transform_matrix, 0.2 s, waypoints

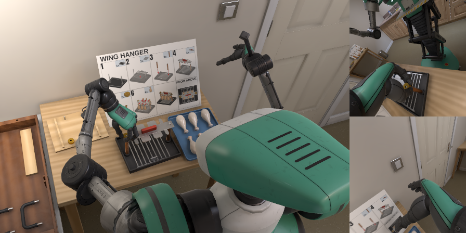R 595 -271 340, 66 40 -64, 51 -86 0, 96, tips 15 -12 123, 21 106 124, 4 106 125, -13 107 122, -28 104 102. L 500 157 130, 0 -1 -100, 70 71 0, 8, tips 14 -34 123, 22 -52 122, 7 -64 125, -10 -43 55, -22 -42 51. Base. Camera -262 342 1166, 59 -29 -76, -36 -93 8
right matrix: 0.551 0.514 0.657 0.595 0.329 -0.858 0.395 -0.271 0.767 -0.002 -0.642 0.340; gripper: 0.096; thumb: 0.015 -0.012 0.123; index: 0.021 0.106 0.124; middle: 0.004 0.106 0.125; ring: -0.013 0.107 0.122; little: -0.028 0.104 0.102
left matrix: -0.714 0.700 0.004 0.500 0.700 0.714 -0.009 0.157 -0.009 -0.003 -1.000 0.130; gripper: 0.008; thumb: 0.014 -0.034 0.123; index: 0.022 -0.052 0.122; middle: 0.007 -0.064 0.125; ring: -0.010 -0.043 0.055; little: -0.022 -0.042 0.051
base: 0.000 0.000 0.000

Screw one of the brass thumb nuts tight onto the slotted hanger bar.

right matrix: 0.551 0.514 0.657 0.595 0.328 -0.858 0.396 -0.272 0.767 -0.003 -0.641 0.340
left matrix: -0.711 0.703 0.005 0.500 0.703 0.711 -0.006 0.154 -0.008 0.000 -1.000 0.131; gripper: 0.000; thumb: 0.007 -0.058 0.112; index: 0.022 -0.050 0.121; middle: 0.006 -0.049 0.119; ring: -0.010 -0.043 0.056; little: -0.021 -0.041 0.052
